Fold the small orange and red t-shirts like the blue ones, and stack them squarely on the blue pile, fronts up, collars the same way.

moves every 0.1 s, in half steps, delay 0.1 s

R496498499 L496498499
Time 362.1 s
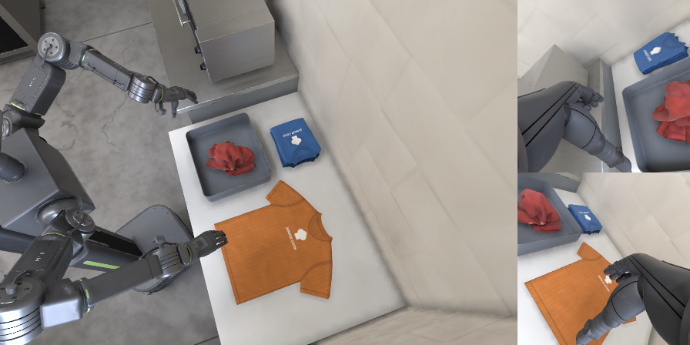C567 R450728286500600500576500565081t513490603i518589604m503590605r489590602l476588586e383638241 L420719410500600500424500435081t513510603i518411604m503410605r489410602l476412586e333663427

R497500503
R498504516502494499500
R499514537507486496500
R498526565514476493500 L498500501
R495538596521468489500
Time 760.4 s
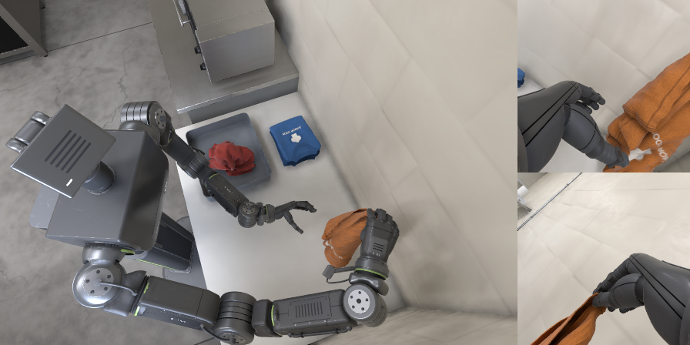C567 R559663292525564573521423561000t512534606i518543606m502541606r489538602l477540592e479684237 L531740309582524448446500416075t512504604i518417605m503417605r489417602l477419589e428737362

hold
hold
hold
hold
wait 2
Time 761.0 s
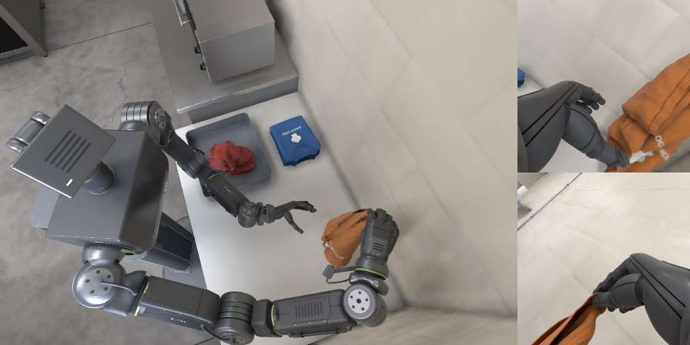C567 R559663292525564573521423561000t512534606i518543606m502541606r489538602l477540592e479684237 L531740309582524448446500416075t512504604i518417605m503417605r489417602l477419589e428737362

hold
hold
hold
hold
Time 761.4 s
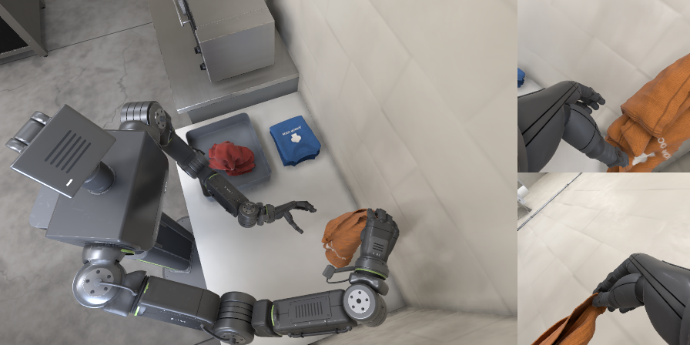C567 R559663292525564573521423561000t512534606i518543606m502541607r489538602l477540592e479684237 L531740309582524448446500416075t512504604i518417605m503417605r489417602l477419589e428737362

hold
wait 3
L505500497
L510502494500502500500
L519504488501502502500
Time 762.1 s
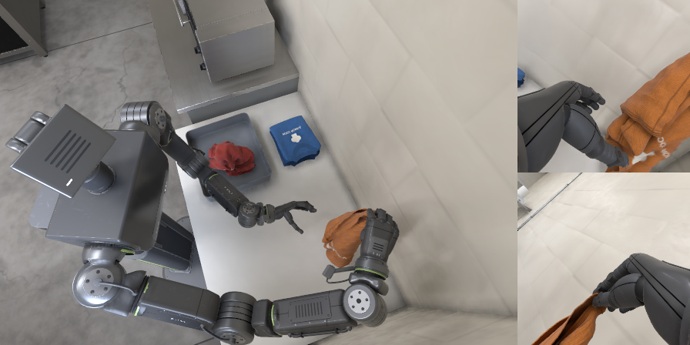C567 R559663292525564573521423561000t512534606i518543606m502541607r489538602l477540592e479684237 L531740308582524448446500416075t512504604i518417605m503417605r489417602l477419589e428737362

L527506484501504502500
L531508481
L534508479501504502500
L534508478501504502500
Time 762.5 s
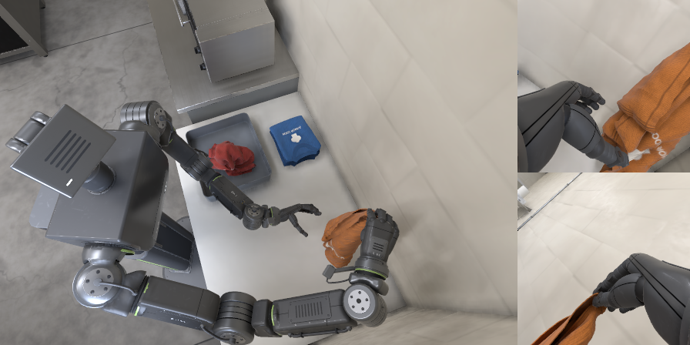C567 R559663292525564572521423561000t512534606i518543606m502541607r489538602l477540592e479684237 L535742306581525447445500417075t512504604i518417605m503417605r489417602l477419589e431736360

L536508478503504505500
L536508480
L536508480503504503500
L534508478501504502500
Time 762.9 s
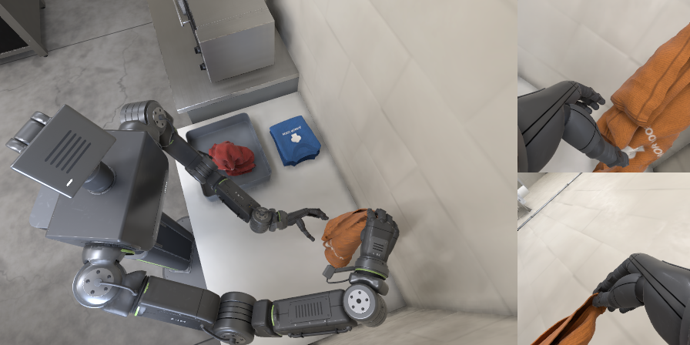C567 R559663292525564573521423561000t512534606i518543606m502541606r489538602l477540592e479684237 L541743302579528445443500418075t512504604i518417605m503417605r489417602l477419589e436735356

L534508479501504502500
L534508478501504504500e542482481
L532508479503504505500e548478489
L529506482e547478495
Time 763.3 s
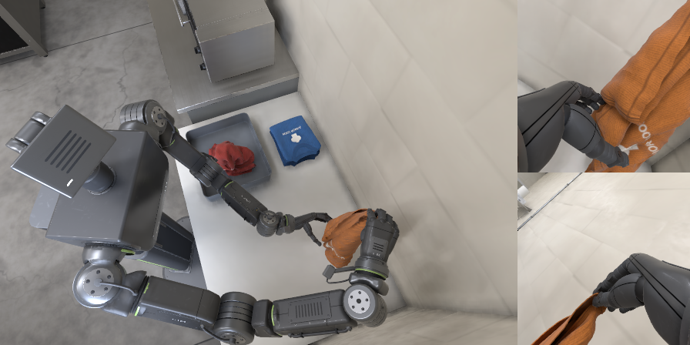C567 R559663292525564573521423561000t512534606i518543606m502541607r489538602l477540592e479684237 L547745298577529444441500419075t512504604i518417605m503417605r489417602l477419589e441732353

L524504487e542480498
hold
hold
hold
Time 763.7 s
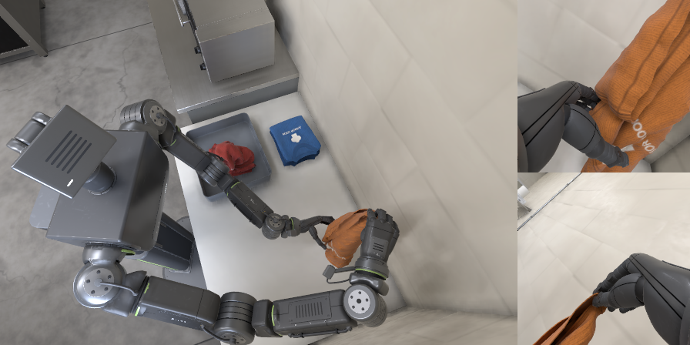C567 R559663292525564573521423561000t512534606i518543606m502541607r489538602l477540592e479684237 L551746296577531444441500419075t512504604i518417605m503417605r489417602l477419589e448730352

hold
hold
hold
hold
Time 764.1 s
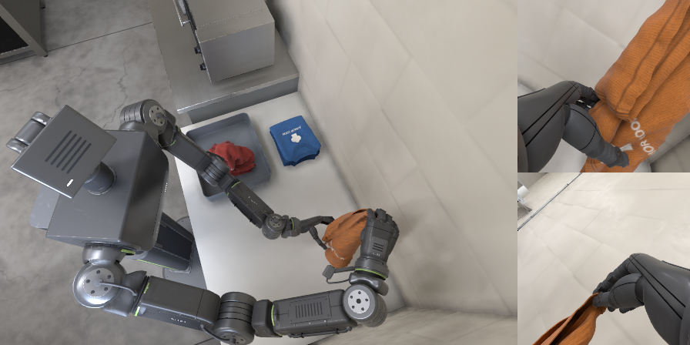C567 R559663292525564573521423561000t512534606i518543606m502541606r489538602l477540592e479684237 L551746296577531444441500420075t512504604i518417605m503417605r489417602l477419589e448729352

L499500504
hold
hold
hold
hold
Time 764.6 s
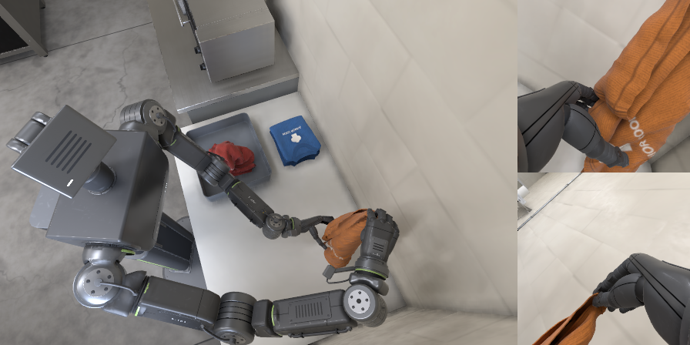C567 R559663292525564573521423561000t512534606i518543606m502541606r489538602l477540592e479684237 L551746296577531444441500419075t512504604i518417605m503417605r489417602l477419589e448729352

hold
hold
hold
hold
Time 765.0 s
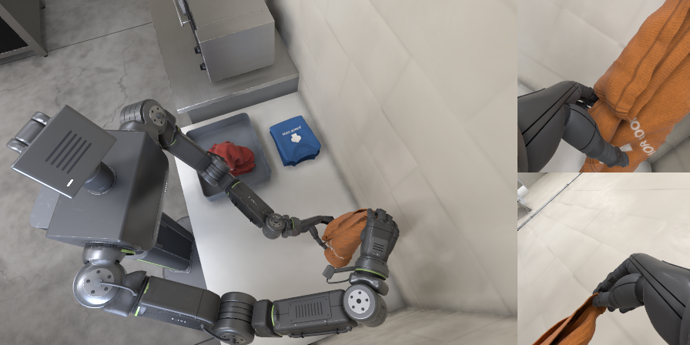C567 R559663292525564573521423561000t512534606i518543606m502541607r489538602l477540592e479684237 L551746296577531444441500419075t512504604i518417605m503417605r489417602l477419589e448729352

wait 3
Lt500498500i500501500r500501500
Lt500494500i500505500m500505500r500505500l500513503
Lt500494500i500505500
Lt500494500i500505500m500505500r500505500
Lt500494500i500505500m500505500r500505500l500506500
Lt500494500i500505500m500505500r500505500l500505500
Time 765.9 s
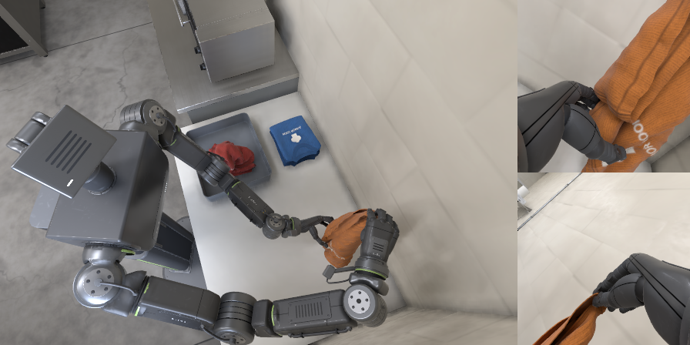C567 R559663292525564573521423561000t512534606i518543606m502541607r489538602l477540592e479684237 L551746296577531444441500419062t513497604i518423605m503422605r489423602l477431592e448729352

Lt500494500i500505500m500505500r500505500l500505500
Lt500495500i500505500m500505500r500505500l500505500
Lt500495500i500505500m500505500r500505500l500505500
Lt500495500i500505500m500505500r500505500l500505500
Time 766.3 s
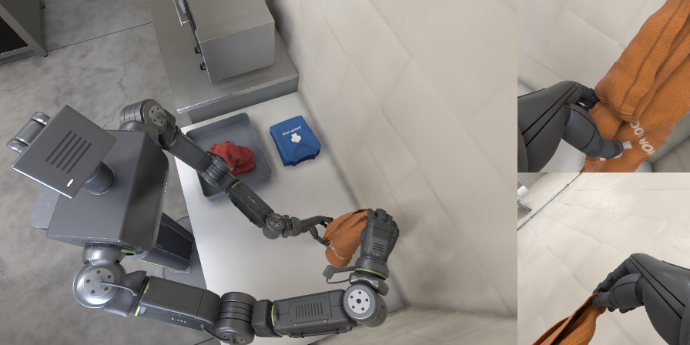C567 R559663292525564573521423561000t512534606i518543606m502541607r489538602l477540592e479684237 L551746296577531444441500419049t513490604i518430605m503429605r489429602l477438592e448729352

Lt500496500i500505500m500505500r500505500l500505500
Lt500496500i500505500m500505500r500505500l500505500
Lt500496500i500505500m500505500r500505500l500505500
Lt500496500i500505500m500505500r500505500l500505500
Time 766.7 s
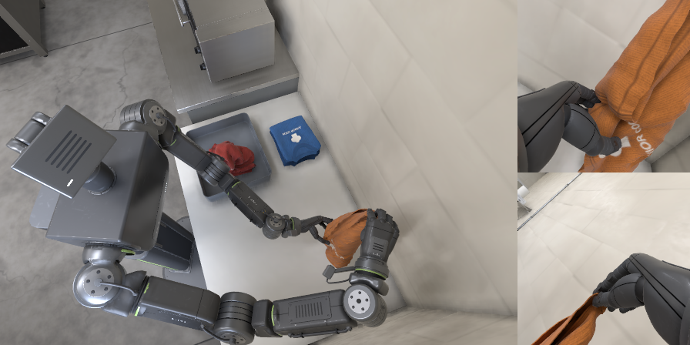C567 R559663292525564573521423561000t512534606i518543606m502541607r489538602l477540592e479684237 L551746296577531444441500419037t513485604i518436605m503435605r489436602l476444592e448729352

Lt500496500i500505500m500505500r500505500l500505500
Lt500496500i500505500m500505500r500505500l501506500
Lt500496500i500505500m500505500r500505500l501506500
Lt500496500i500505500m500505500r500505500l500506500
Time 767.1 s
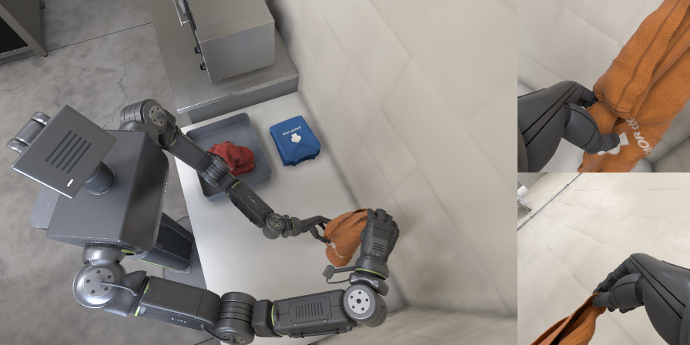C567 R559663292525564573521423561000t512534606i518543606m502541607r489538602l477540592e479684237 L551746296577531444441500419027t513481604i518442605m503441605r489442602l477451592e448729352

Lt500496500i500505500m500505500r500505500l500505500
Lt500495500i500505500m500505500r500505500l500505500
Lt500495500i500505500m500505500r500505500l500505500
Lt500495500i500505500m500505500r500505500
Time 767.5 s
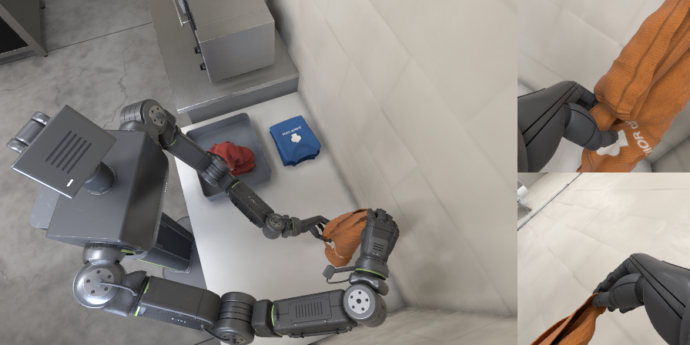C567 R559663292525564573521423561000t512534606i518543606m502541607r489538602l477540592e479684237 L551746296577531444441500419015t513476604i518448605m503447605r489448602l477458592e448729352

Lt500495500i500505500m500505500r500505500
Lt500495500i500506500m500506500r500505500
Lt500495500i500506500m500506500r500505500
Lt500495500i500506499m500506500r500506500
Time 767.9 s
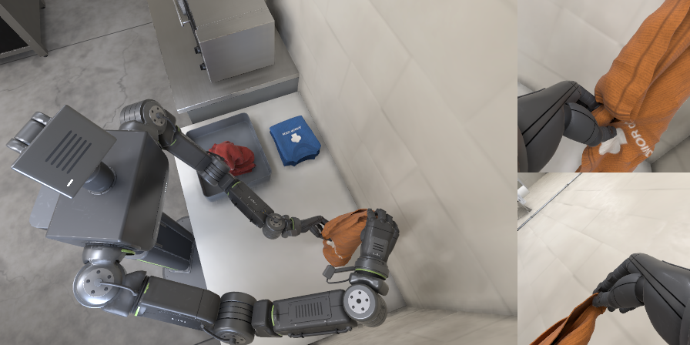C567 R559663292525564573521423561000t512534606i518543606m502541606r489538602l477540592e479684237 L551746296577531444441500419003t513470605i518455606m503455606r489455602l477461592e448729352

Lt500494500i500507498m500506499r500506500
Lt500492499m500506499r500505500
Lt500492497i499505498m500503498
Lt501482493i498510496m501506497
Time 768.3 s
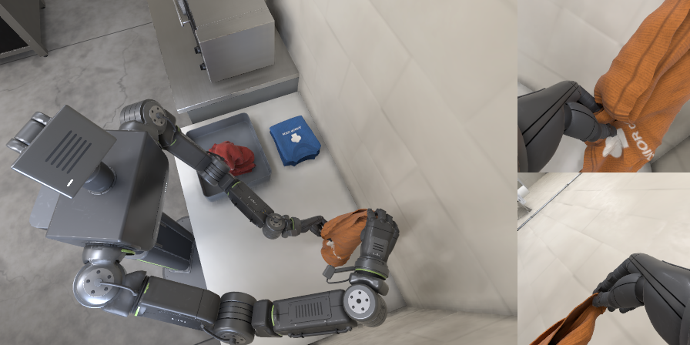C567 R559663292525564573521423561000t512534606i518543606m502541606r489538602l477540592e479684237 L551746296577531444441500419000t513470606i519457606m503458607r489461603l477461592e448729352

Lt502474489i498514494m501508496
Lt503472488i498515493m501509496
hold
Li500516493
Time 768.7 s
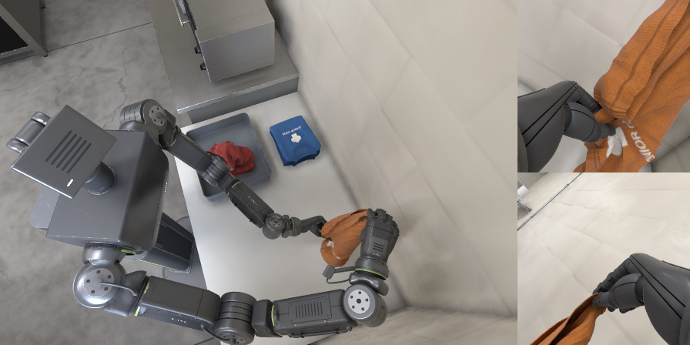C567 R559663292525564573521423561000t512534606i518543606m502541606r489538602l477540592e479684237 L551746296577531444441500419000t513469605i517456606m502459606r489462602l477461592e448729352

hold
hold
hold
hold
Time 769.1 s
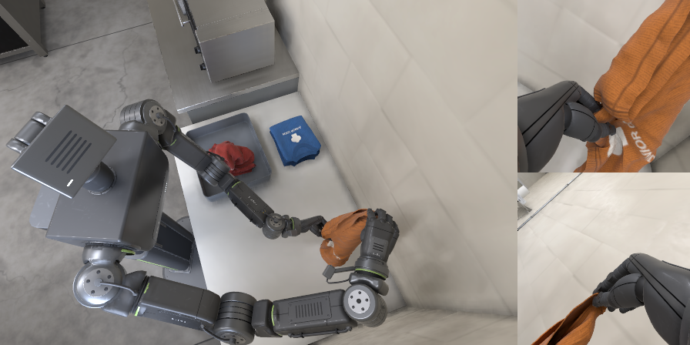C567 R559663292525564573521423561000t512534606i518543606m502541606r489538602l477540592e479684237 L551746296577531444441500419000t513468605i518456606m502460606r489462602l477461592e448729352

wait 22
R498500501500502500500 L490494506502502500500
R498500500500504500500 L481492512506504499500
R497502497500506500500 L466486521511508498500
R497504495500508500500 L458480529515510499500
R498506493500510500500 L454476536519512498500
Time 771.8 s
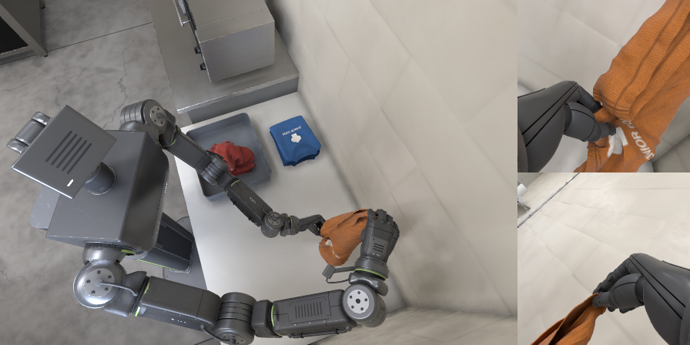C567 R559663292526564572522423560000t512534606i518543606m502541606r489538602l477540592e479684237 L549745297576532443439502421000t513468605i518456606m502460606r489462602l477461592e447730355

R498508491500514498500 L456474539521514499500
R500510490500518500500 L459474539521518499500
R501510488500520500500 L465474541523522499500
R503512488500522500500 L470472540523524499500e502486585
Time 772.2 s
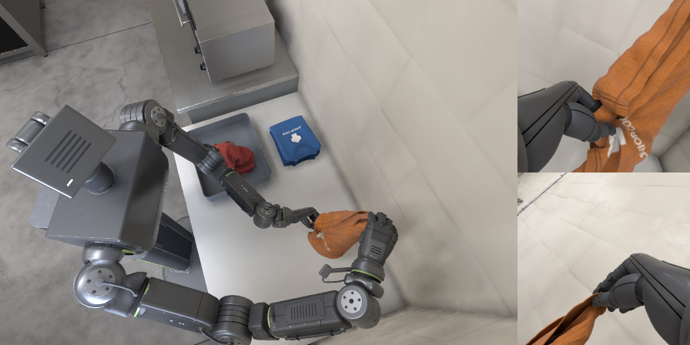C567 R559665291531564570526423559000t512534606i518543606m502541606r489538602l477540592e477687235 L542742303572538442434510426000t513468605i518456606m502460606r489462602l477461592e443732364

R503512486500524500500 L474472541525526500500
R503514486500526500500 L477470542525526500500
R503514486500526498500 L479470542524526502500
R504516484500524498500 L483468543525526500500
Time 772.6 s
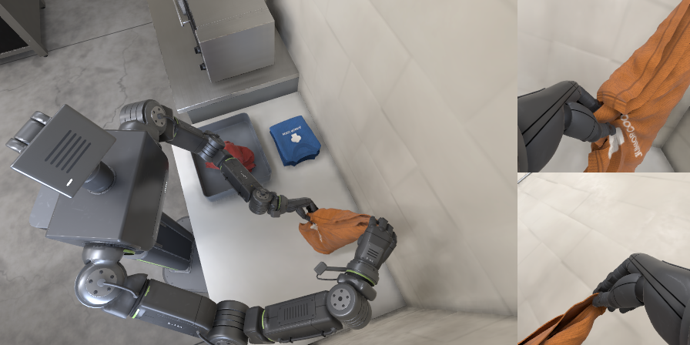C567 R561667288539564566533424555000t512534606i518543606m502541606r489538602l477540592e474691232 L538738309564546438425519437000t513468605i518456606m502460606r489462602l477461592e443730378

R503516486500524498500 L490468543525526500500
R503514486500520500500 L493472537520522501500
R503512488500516500500 L497476530516518502500
R502506492500510500500
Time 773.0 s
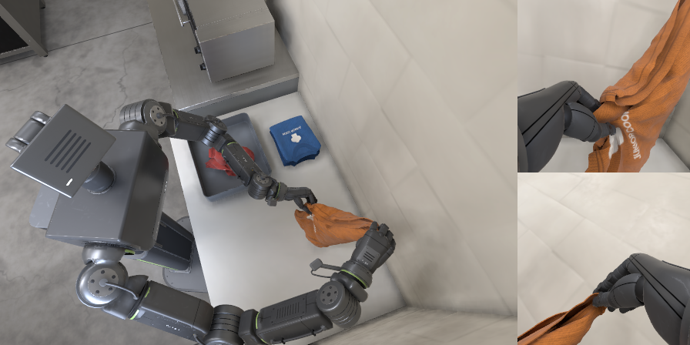C567 R562670286547564560540423550000t512534606i518543606m502541606r489538602l477540592e472695229 L536734315555554437417526450000t513468605i518456606m502460606r489462602l477461592e445724390

hold
L497496503502502499500
L498498501
hold
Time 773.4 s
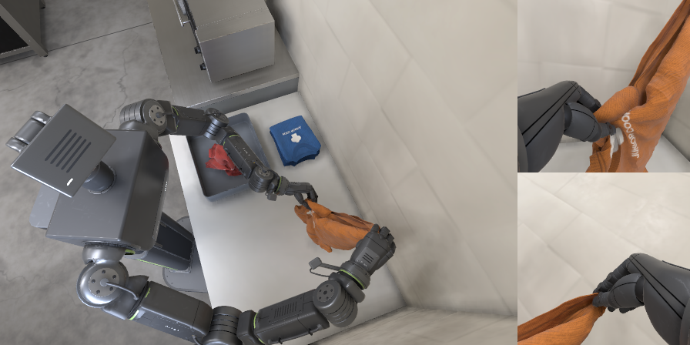C567 R563670285550564558542423549000t512534606i518543606m502541606r489538602l477540592e471696228 L536732318552557437415527455000t513468605i518456606m502460606r489462602l477461592e447721394

R496498501
hold
hold
hold
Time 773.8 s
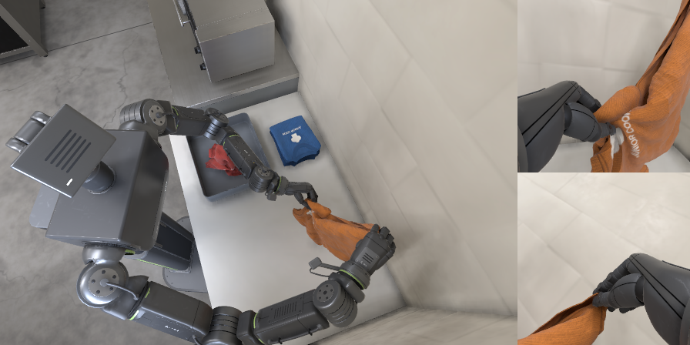C567 R563670285550564558542423549000t512534606i518543606m502541606r489538602l477540592e471696228 L536732318552557437415528456000t513468605i518456606m502460606r489462602l477461592e446721394

hold
L502506490496498501500
L509514482493498502500
L519526465487494503500e511518455
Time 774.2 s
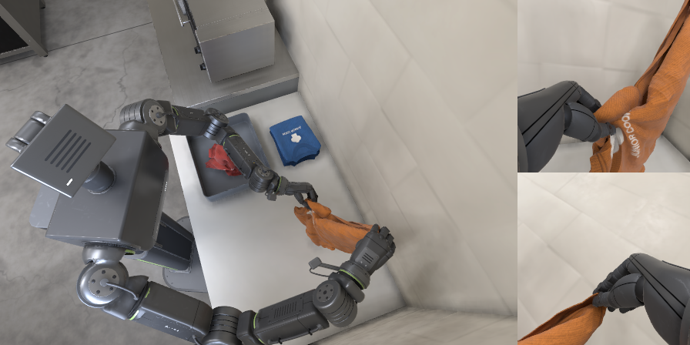C567 R563670285550564558542423549000t512534606i518543606m502541606r489538602l477540592e471696228 L536732318552557437415528455000t513468605i518456606m502460606r489462602l477461592e446722394

Re501496496 L525534455483492502500
L530542446481490503500
L531544442479490503500
R496498499 L531546442478490505500
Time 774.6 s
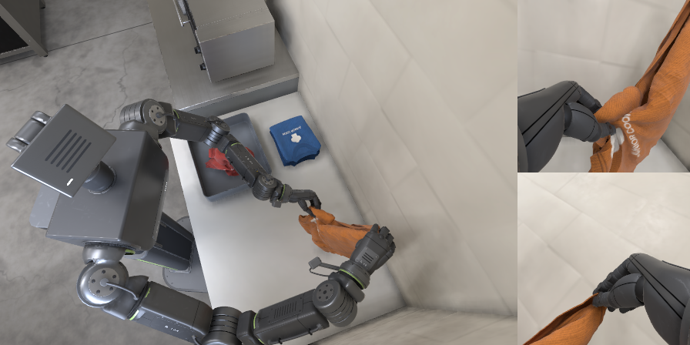C567 R563671285550564558542423549000t512534606i518543606m502541606r489538602l477540592e471696228 L540737312553553434416523450000t513468605i518456606m502460606r489462602l477461592e448725386

L529546441479492503500
L529546441479492503500
L528546443479490503500
L526538451483492504500
